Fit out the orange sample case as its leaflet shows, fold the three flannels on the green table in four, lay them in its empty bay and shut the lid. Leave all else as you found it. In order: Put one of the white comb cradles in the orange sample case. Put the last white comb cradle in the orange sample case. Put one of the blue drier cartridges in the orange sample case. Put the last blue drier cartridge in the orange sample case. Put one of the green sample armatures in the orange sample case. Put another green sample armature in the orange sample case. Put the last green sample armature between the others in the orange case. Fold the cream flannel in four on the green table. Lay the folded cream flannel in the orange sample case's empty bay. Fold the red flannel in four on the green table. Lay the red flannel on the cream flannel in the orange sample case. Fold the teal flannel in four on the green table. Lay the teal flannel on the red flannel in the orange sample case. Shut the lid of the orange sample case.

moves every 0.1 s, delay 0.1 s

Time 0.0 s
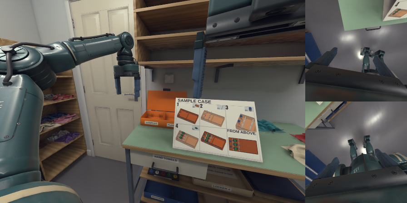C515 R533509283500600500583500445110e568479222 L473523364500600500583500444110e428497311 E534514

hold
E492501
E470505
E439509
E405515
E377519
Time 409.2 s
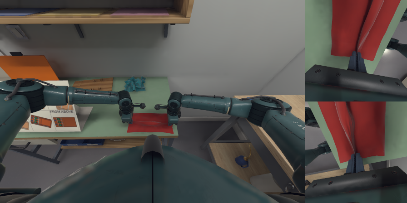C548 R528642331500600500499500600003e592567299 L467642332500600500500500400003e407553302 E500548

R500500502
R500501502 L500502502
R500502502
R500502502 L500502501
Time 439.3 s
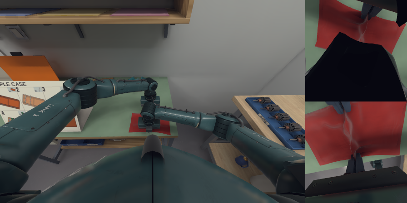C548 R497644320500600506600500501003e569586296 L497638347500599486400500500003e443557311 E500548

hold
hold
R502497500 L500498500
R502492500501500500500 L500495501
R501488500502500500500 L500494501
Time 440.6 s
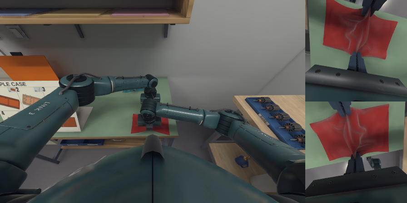C548 R497634320500599512600500501003e571583297 L497633347500599486400500500003e442554311 E500548

hold
R500499500 L499499501
R500492500e501494504 L500493501
R501484500 L500485500
R501480500 L501481500e496486502
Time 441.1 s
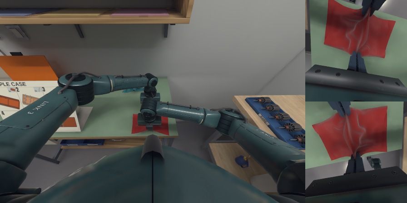C548 R497631320500599512600500501003e571581299 L497630347500599486400500500003e441553311 E500548

R502480500 L501480500
R501480500 L501480500
R502481500 L500481500
R502481500 L501481500
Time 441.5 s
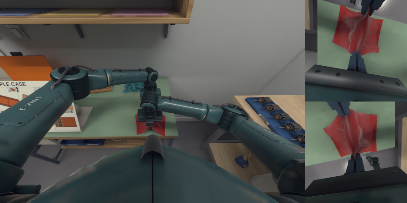C548 R498623320499599512600500501003e571578300 L497622347500599486400499500003e439547312 E500548

R504482500 L503481500
R504483500 L504482500
R504482500e504485507 L505482500
R504482500e505479510 L505482500
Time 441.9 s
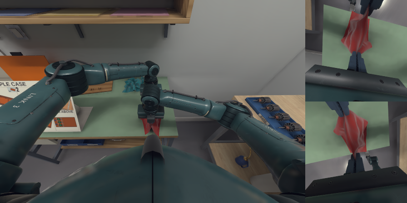C548 R499616320499599512600501501003e572576302 L499615347500599486400500500003e439545312 E500548

R505483500e506482508 L505482500500500499500
R509489500500500499500e508491503 L509489500
R514493500e513490501 L513494500500500499500
R516496500500500499500e516486502 L517497500500500499500
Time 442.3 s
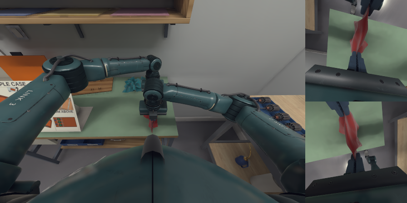C548 R503610320500599512600500501003e576569304 L503609347501599486400501500003e442541313 E500548

R517497500500500499500e516488500 L517497500500500499500
R516497500e515493498 L517497500500500499500
R517497501500500499500 L516497500500500499500
R517497500500500498500 L516497499500500498500
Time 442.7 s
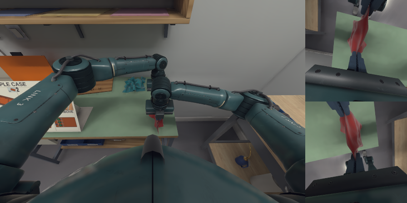C548 R510609320501599512600498501003e583565304 L510608347502599486400502499003e448542313 E500548

R515497500 L515497500
R509498500 L510498500
hold
hold
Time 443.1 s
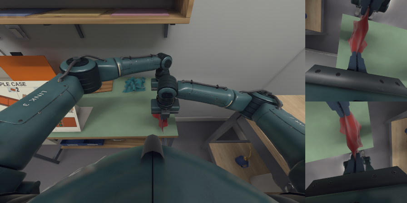C548 R514608320503599512600497501003e586564303 L514607347503599486400503500003e451542312 E500548

hold
R500500500
hold
hold
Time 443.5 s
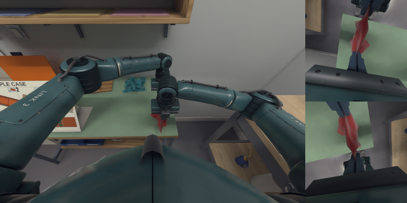C548 R514608320503599512600497501003e586564303 L514607347503599486400503499003e451542312 E500548

hold
hold
hold
hold
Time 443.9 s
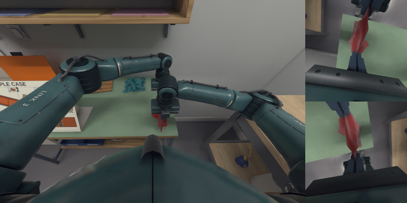C548 R514608320503599512600497501003e586564303 L514607347503599486400503499003e451542312 E500548

hold
hold
hold
hold
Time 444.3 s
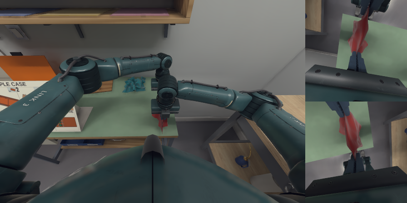C548 R514608320503599512600497501003e586564303 L514607347503599486400503499003e451542312 E500548

hold
hold
hold
hold
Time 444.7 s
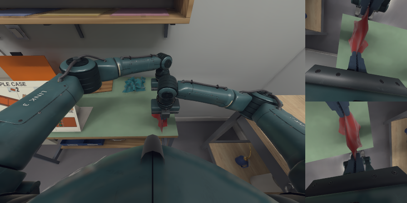C548 R514608320503599512600497501003e586564303 L514607347503599486400503499003e451542312 E500548

hold
hold
hold
hold
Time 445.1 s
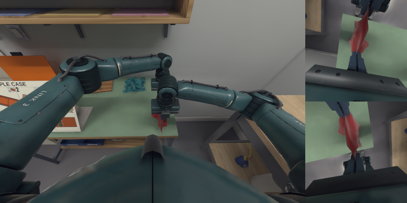C548 R514608320503599512600497501003e586564303 L514607347503599486400503499003e451542312 E500548

hold
hold
hold
R506500500 L506500500
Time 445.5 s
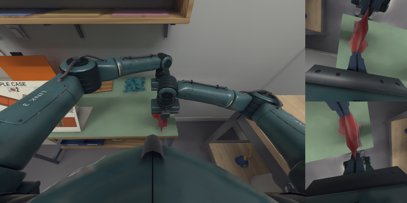C548 R514608320503599512600497501003e586564303 L514607347503599486400503499003e451542312 E500548

R511500500 L512500500
R514500500 L515500499
R515500500 L514500499
R514500500 L513500500e517498498
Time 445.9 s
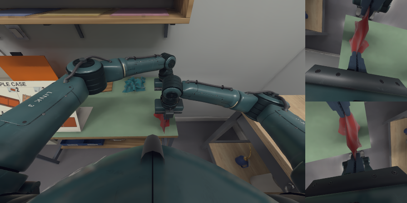C548 R519608320503599512600497501003e589564301 L518607347503599486400503500003e455542312 E500548

R513501500 L512501500
R506505500500500499500 L506505500500500499500
R498509500500500498500 L498510500500500498500
R493512500500500497500 L494512501500500497500
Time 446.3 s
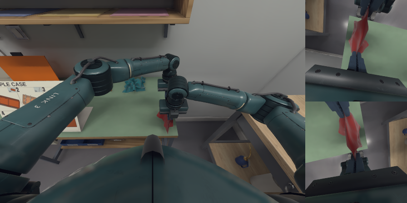C548 R522610320504599512600496501003e593564300 L521609347505599486400505499003e459543311 E500548

R493512500500500497500 L493512500500500497500
R491511500500500497500 L491511500
R487509500500500498500 L487510500500500498500
R485509500500500498500 L484509501500500497500
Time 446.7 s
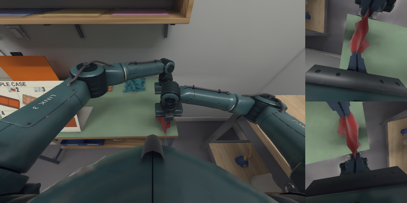C548 R519614320508599512600492501003e589566301 L518613347507599486400507499003e455545312 E500548

R484509500500500498500 L484508501500500497500
R484507500500500498500 L484506500500500498500
R483504500501500498500 L483505500500500498500
R482503500501500498500 L482504500500500498500e480499501
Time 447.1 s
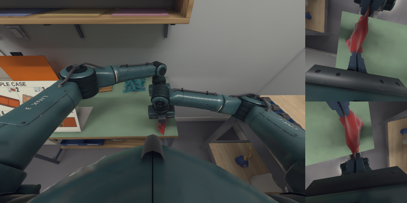C548 R512617320511599512599489501003e581568303 L512616347511598486401511500003e447547312 E500548

R482504500500500498500 L482504500500500498500
R482504500e479499505 L482504500
R482503500500500499500 L482504500500500498500
R482503500500500498500 L482504500
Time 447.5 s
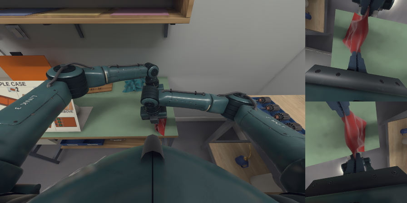C548 R505619320513598512599487501003e573569305 L504618347513598486401513499003e439547312 E500548

R482504499500500498500 L482504500500500498500
R484505499500500498500 L484505500
R485506500 L485506500500500498500
R486506500500500499500 L486506500
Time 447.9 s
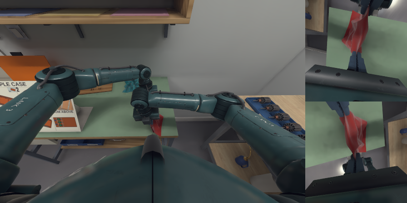C548 R497621320516598512599484501003e563570306 L497620347517598486401517500003e429549311 E500548

R486506500501500499500 L486506501500500499500
R486506500501500498500 L486507500500500499500
R486507500 L486507500500500498500
R486508499500500499500 L486508500
